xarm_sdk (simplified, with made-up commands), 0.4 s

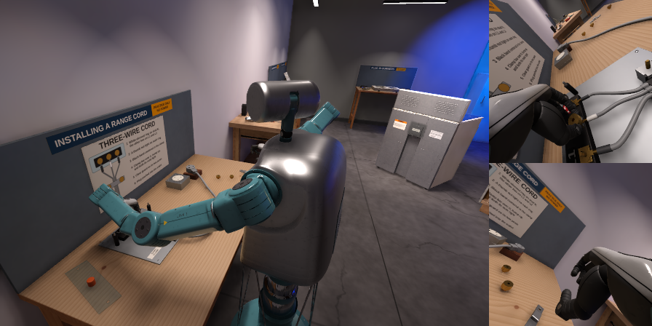R 376 -498 132, 65 2 -76, 76 -16 64, 18, tips 17 23 106, 17 70 108, 6 44 75. L 618 189 48, -1 0 -100, -42 91 0, 12, tips 17 -32 123, 27 -61 125, 4 -58 124. Base. Camera -133 673 723, 39 -80 -45, -89 -45 4
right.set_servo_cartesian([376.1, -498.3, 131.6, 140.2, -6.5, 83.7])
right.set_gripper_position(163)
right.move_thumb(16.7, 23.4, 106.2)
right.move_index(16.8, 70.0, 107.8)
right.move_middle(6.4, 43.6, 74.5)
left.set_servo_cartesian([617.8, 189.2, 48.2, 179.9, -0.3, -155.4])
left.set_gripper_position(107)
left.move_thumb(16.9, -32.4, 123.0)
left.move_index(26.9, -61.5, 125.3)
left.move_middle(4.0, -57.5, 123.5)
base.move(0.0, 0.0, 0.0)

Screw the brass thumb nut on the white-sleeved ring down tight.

right.set_servo_cartesian([376.2, -498.5, 131.9, 140.2, -6.5, 83.7])
right.set_gripper_position(164)
right.move_thumb(16.7, 23.5, 106.1)
right.move_index(16.7, 69.9, 107.8)
right.move_middle(6.4, 43.7, 74.6)
left.set_servo_cartesian([618.3, 188.9, 48.6, 180.0, -0.2, -154.1])
left.set_gripper_position(163)
left.move_thumb(18.2, -29.0, 123.5)
left.move_index(25.3, -66.3, 125.6)
left.move_middle(4.4, -60.4, 123.9)
base.move(-0.1, 0.0, 0.0)
